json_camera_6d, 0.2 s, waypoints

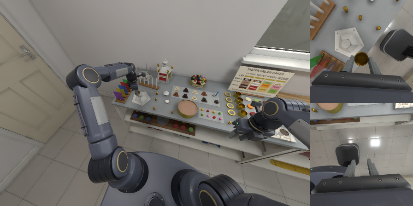R 379 158 478, 0 62 79, 97 19 -15, 35. L -147 -91 842, 10 59 80, 24 77 -59, 43. Base. Head 14 52. Camera 787, 0 -62 -79
{"right": {"position": [0.379, 0.158, 0.478], "rotation": [0.238, -0.765, 0.599, 0.971, 0.187, -0.147], "gripper": 0.035}, "left": {"position": [-0.147, -0.091, 0.842], "rotation": [0.966, -0.252, 0.065, 0.240, 0.767, -0.595], "gripper": 0.043}, "base": [0.000, 0.000, 0.000], "head": [0.241, 0.906]}

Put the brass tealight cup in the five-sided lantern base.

{"right": {"position": [0.379, 0.158, 0.478], "rotation": [0.238, -0.765, 0.599, 0.971, 0.187, -0.147], "gripper": 0.035}, "left": {"position": [-0.153, -0.094, 0.840], "rotation": [0.966, -0.252, 0.066, 0.241, 0.767, -0.595], "gripper": 0.040}, "base": [0.000, 0.000, 0.000], "head": [0.241, 0.906]}
